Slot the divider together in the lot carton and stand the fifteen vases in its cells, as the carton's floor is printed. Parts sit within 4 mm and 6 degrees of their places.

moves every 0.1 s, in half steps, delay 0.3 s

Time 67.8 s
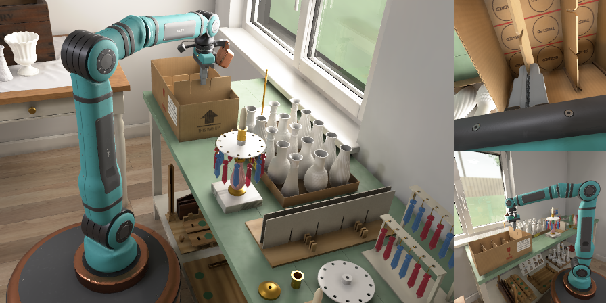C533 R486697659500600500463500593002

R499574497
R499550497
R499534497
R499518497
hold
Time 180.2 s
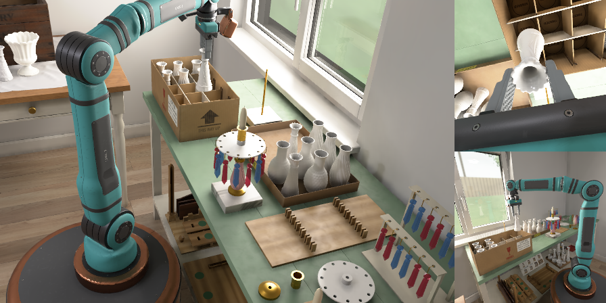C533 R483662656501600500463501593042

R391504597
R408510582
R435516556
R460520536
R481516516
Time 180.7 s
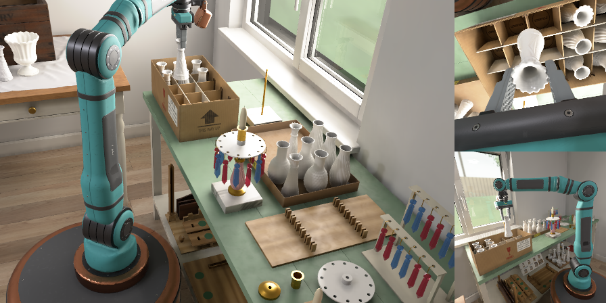C533 R460662677500600500463501593042

hold
R496502500
hold
hold
hold
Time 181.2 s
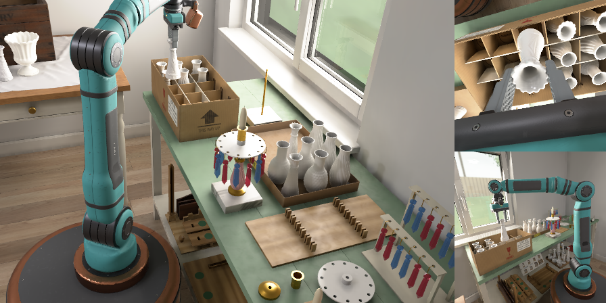C533 R455665682500600500463500593042

hold
hold
R501496496
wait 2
R501512496
R500526494
R497542492
R493548491
R490554492
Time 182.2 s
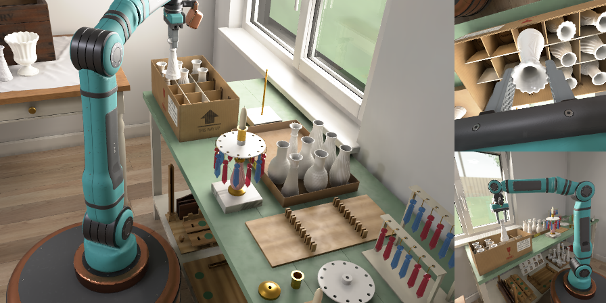C533 R455666682500600500463500593042

R491556494
R495558496
R497560497
R501572498
R503586497
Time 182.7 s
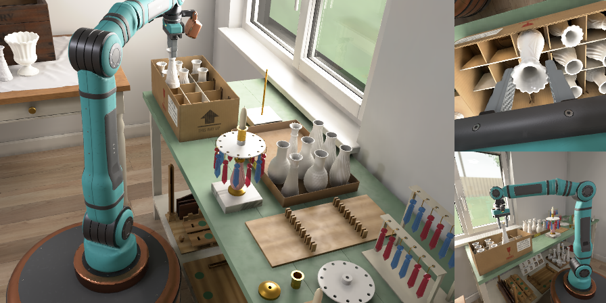C533 R454677681500600500463500593042

R503600497
R503602499
R501592498
R501574498
R499552497
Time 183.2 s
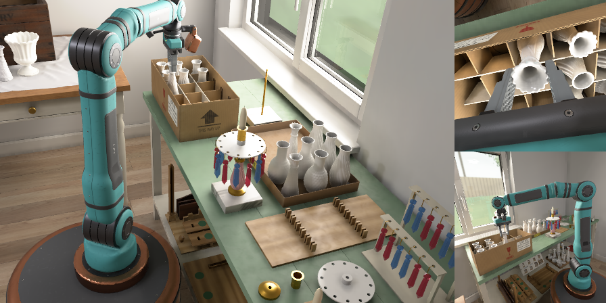C533 R455694681500600500463500593042

R499534497
hold
hold
hold
hold
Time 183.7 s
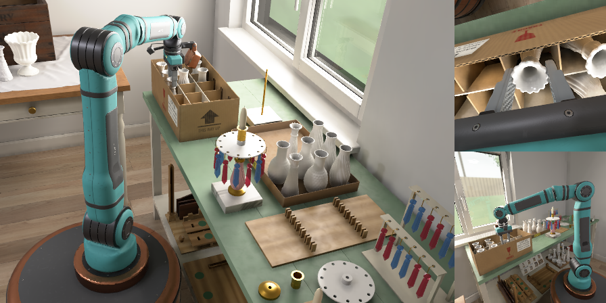C533 R455707681500600500463500593042

R501498498500498500513
hold
hold
R499498497
R499488497
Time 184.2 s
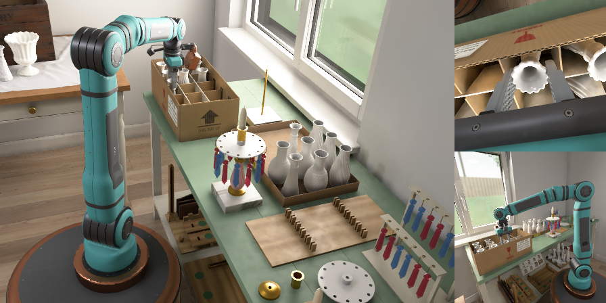C533 R455707681500600500463500593055

R499470497
R511442489
R529414475
R561408456
R594422432
R623448414
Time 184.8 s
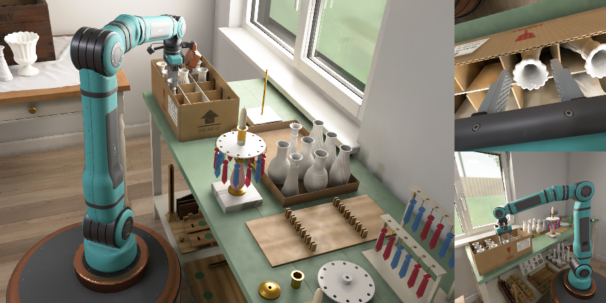C533 R455703681500600500462500593055

R639472403
R644488399
R646494399
R647498398501500498511
R647500398
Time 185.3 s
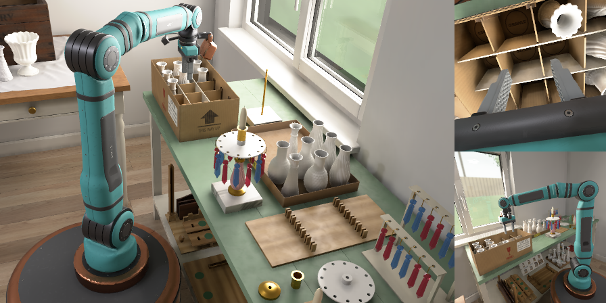C533 R476691667499600500463500593055

R648500396
R647500398
R649500398
R649500398
R649498398
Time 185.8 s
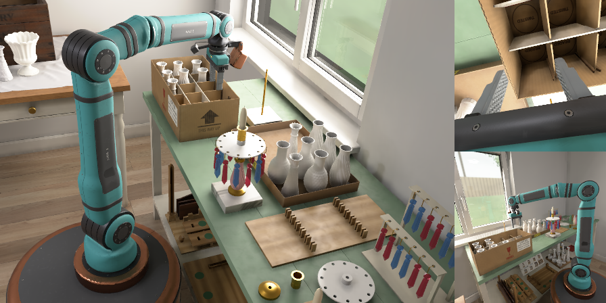C533 R504691648499600501463499593066

R647498398
R647500398
R647500398
R647502398498500499500
R646500399
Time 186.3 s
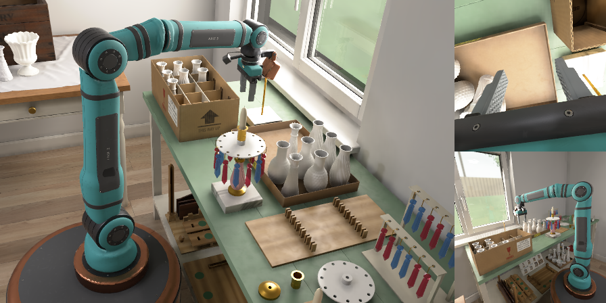C533 R533691629499600501463499593066

R634504408
R616510420
R589518439
R559526459
R530524478
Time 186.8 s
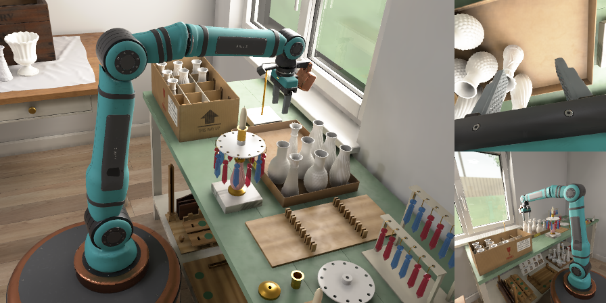C533 R561691610499600501463499593066

R513516490
hold
hold
hold
hold
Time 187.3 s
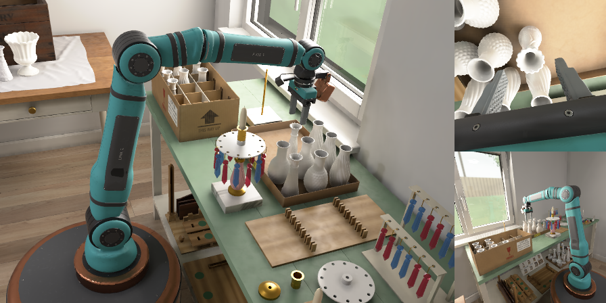C533 R571695603499600500463499593066

hold
hold
R497498503
hold
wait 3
R497510501
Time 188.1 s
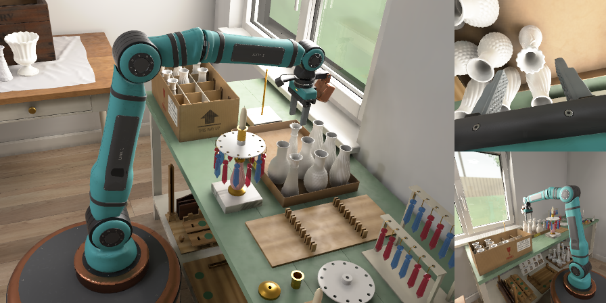C533 R571696603500600500463500593066

R497526501
R497548501
R497560501
R497556501
R496544500
R497524501
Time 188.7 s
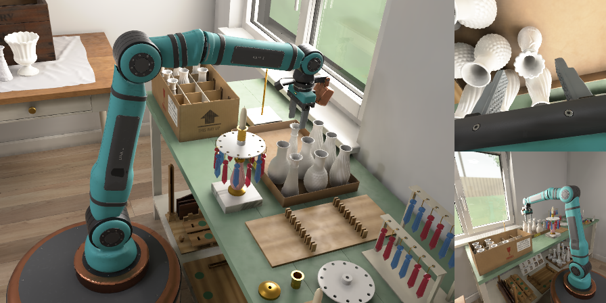C533 R571702603500600500463500593066

hold
hold
hold
R498498499500500500460
R498498499500500500460
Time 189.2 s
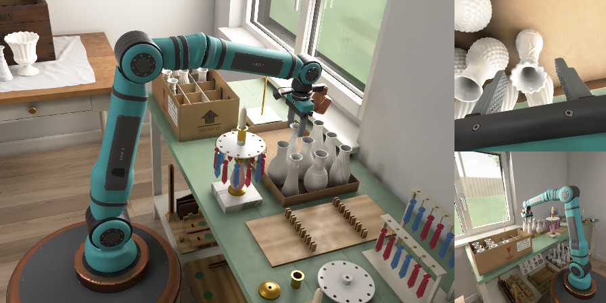C533 R571708604500600500463500593066

R498498499500502500460
R498498499501502498460
R498498499501500498490
R498498499499500497490
R498498499498500499490
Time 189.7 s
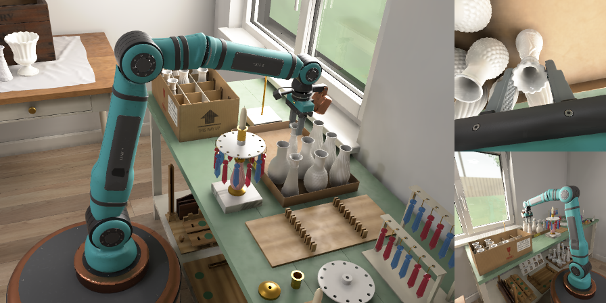C533 R571708604499600500463500593041

hold
hold
R498498499
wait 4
R498482499
R498460499
R496424500
R492392503
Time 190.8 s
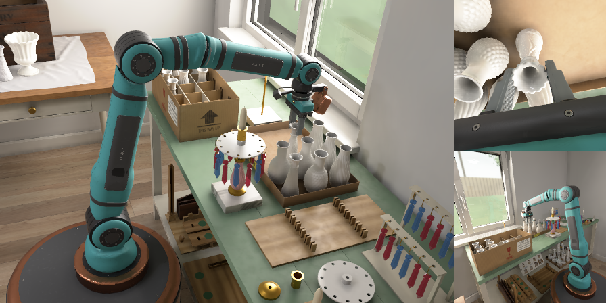C533 R571708604500600500463500593041

R479362511
R462346519
R435346534
R409358546
R383384561
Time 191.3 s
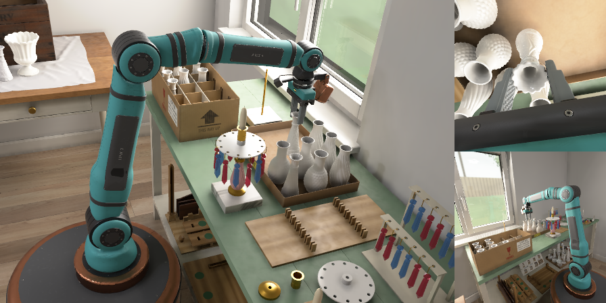C533 R570691604500600500463500593041

R365408569
R353434577
R347454582
R343472582
R342486584
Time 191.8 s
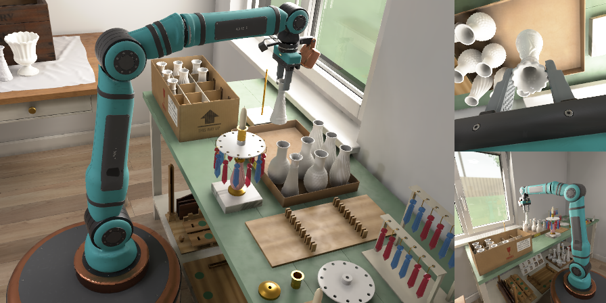C533 R550667615500600499463501593041

R340492585
R340496585
R340498585
R340500583
R340500583
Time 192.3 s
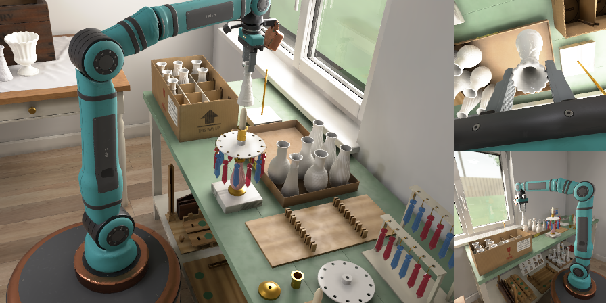C533 R520662631501600499463501593041

R340500583
R342500584
R345500581
R362504572
R381510561
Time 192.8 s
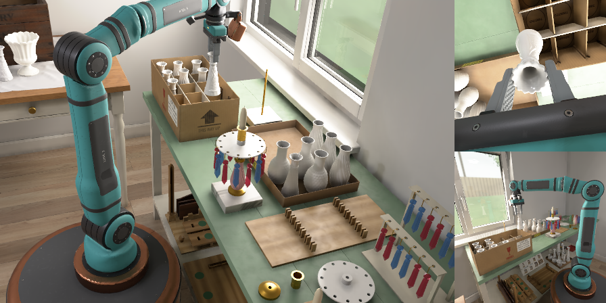C533 R489662648501600499463501593041

R417516542
R446520528
R473516513
R487510506
hold
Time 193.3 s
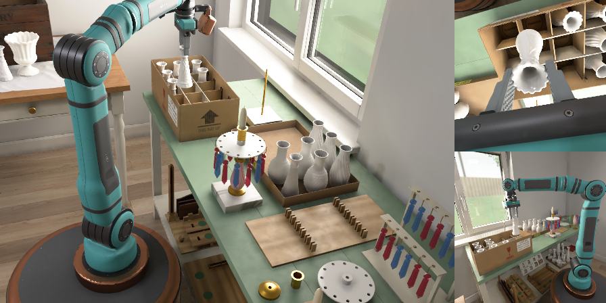C533 R465664661500600499463501593041

hold
hold
hold
hold
R500496496
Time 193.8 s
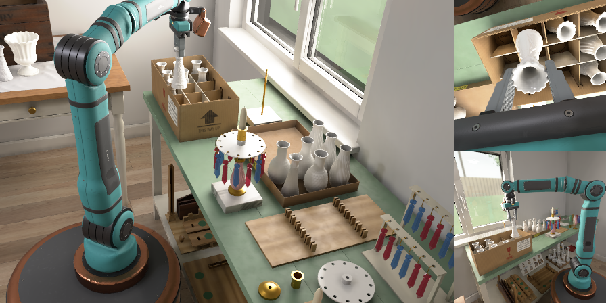C533 R463666662500600500463500593041

R502496494
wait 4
R499512497
R496528499
R493542497
R489550496
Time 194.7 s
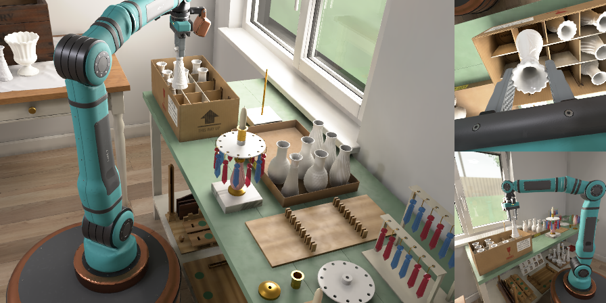C533 R464666662500600500463500593041

R490552494
R491556494
R495558496
R499562497
R501574498
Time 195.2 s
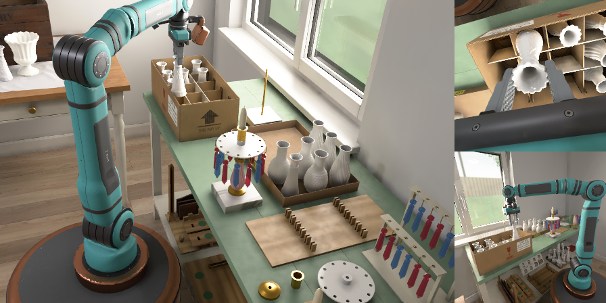C533 R462676661500600500463500593041

R503586499
R503600499
R503604499
R501594498
R501576498
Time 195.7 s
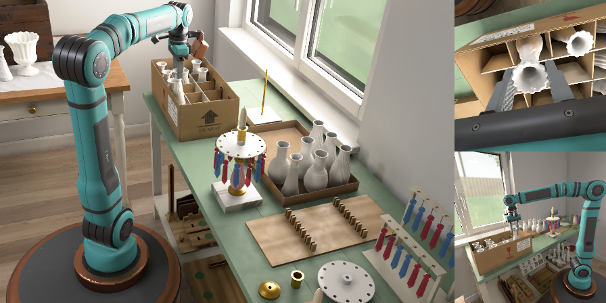C533 R462692662500600500463500593041

R499552497
R499532497
R499516497
hold
hold
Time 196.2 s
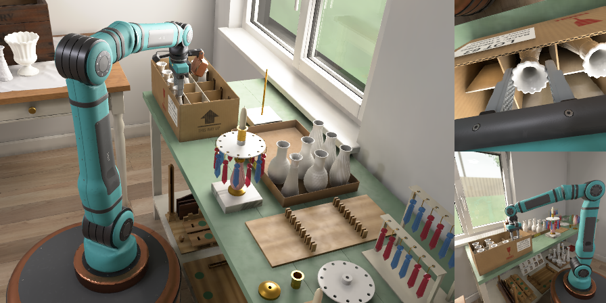C533 R462707662500600500463500593041

hold
R499496497
hold
hold
hold
R499498497500500500514
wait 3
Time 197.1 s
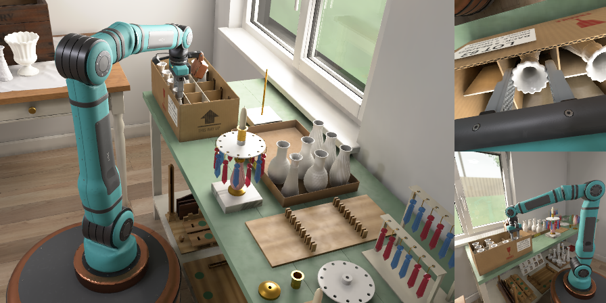C533 R462707662500600500463500593052

R501492498
R501476498
R509452495
R529422488
R560410474
R600418460
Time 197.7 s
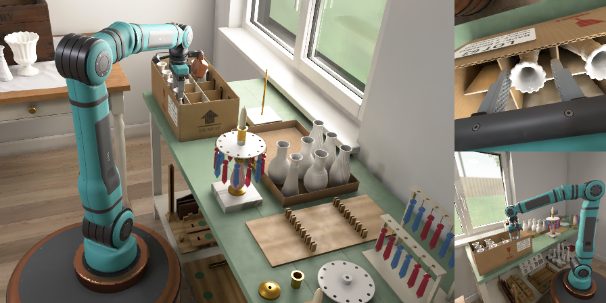C533 R463705662500600500463500593055

R631442446
R651468439
R661484437
R664494434
R666498434501500498509
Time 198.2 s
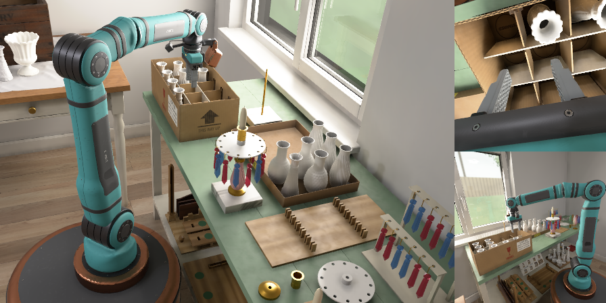C533 R481691655499600500463500593055

R666500434
R666498434
R666500434
R668500435
R668500435
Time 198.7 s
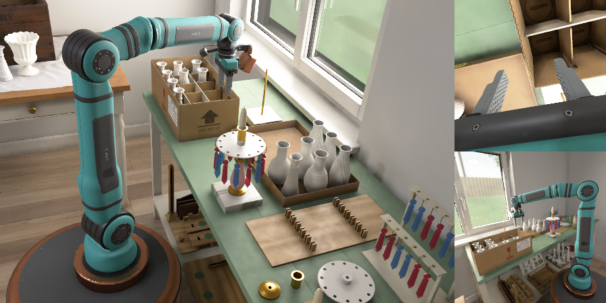C533 R513691642499600501463499593064

R668500435
R666500434
R666500434
R666500434
R665500436
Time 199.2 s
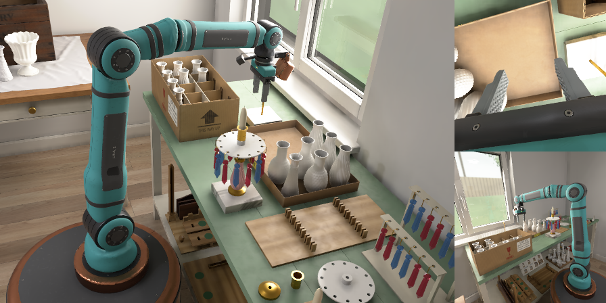C533 R546691630499600501463499593064

R662502437
R653504440
R635510448
R607516458
R569524471
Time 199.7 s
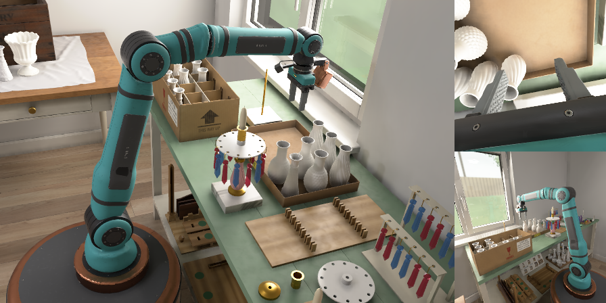C533 R578691618500600501463499593064

R539524483
hold
hold
hold
hold
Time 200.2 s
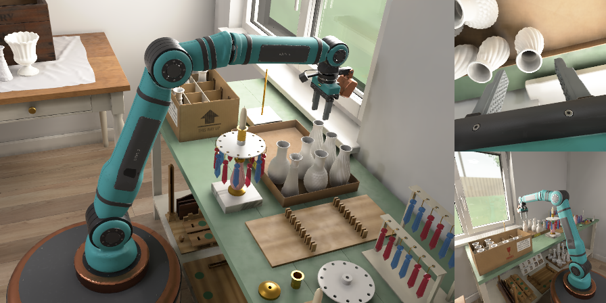C533 R593695612500600500463500593064

hold
R497498501
R497498503
R496498505
hold
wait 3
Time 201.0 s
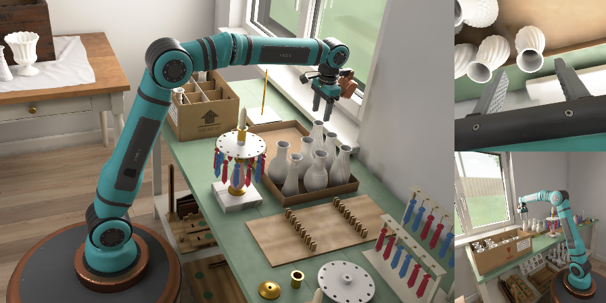C533 R593696612500600500463500593064

R498512499
R498526499
R498548499
R498558499
R496556499
R498542499
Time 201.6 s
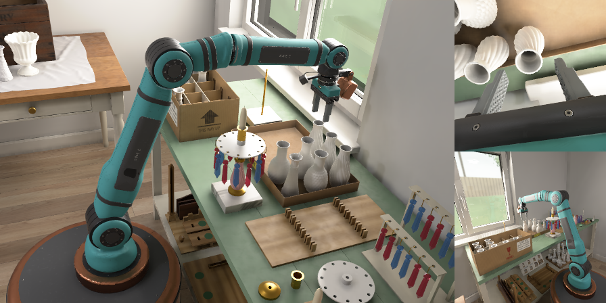C533 R593698612500600500463500593064

R498524499
R498510499
hold
hold
R497498501500500500460
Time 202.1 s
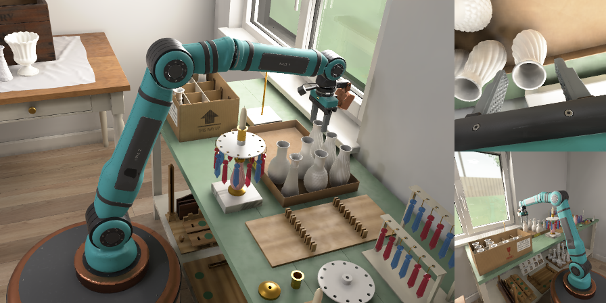C533 R593707612500600500463500593064

R497498501500500500460
R497498501500500500460
R498498499500500500490
R498498499500500500490
R498498499500500500490
